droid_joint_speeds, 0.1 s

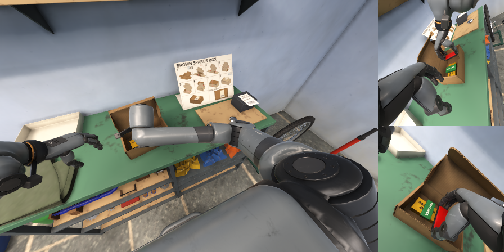R joints 46 30 -59 113 22 -88 67, 539 24 127, -1 -1 -100, 99 15 -1, 61, tips 16 11 123, 27 87 125, 6 90 125, -16 83 121. L joints 2 88 -9 139 76 -46 4, 471 219 185, 12 0 -99, -67 74 -8, 59, tips 16 -9 124, 27 -84 125, 6 -85 124, -16 -84 121. Torso joints 716. Base. Head -24 50. Camera 121 -30 607, 60 -26 -76, -40 -92 0

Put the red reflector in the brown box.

[0.20, -0.32, -0.13, -0.72, 0.04, 0.44, -0.19, 0.52, 0.000, 0.000, 0.000, 0.000, 0.000, 0.000, 0.000, 0.000, 0.000, 0.000, 0.000, 0.000, -0.02, 0.01, 0.02, 0.01, 0.00, 0.01, 0.00, 0.38, 0.000, 0.000, 0.000, 0.000, 0.000, 0.000, 0.000, 0.000, 0.000, 0.000, 0.000, 0.000, 0.000, 0.000, 0.000, 0.00, 0.00, 0.00]
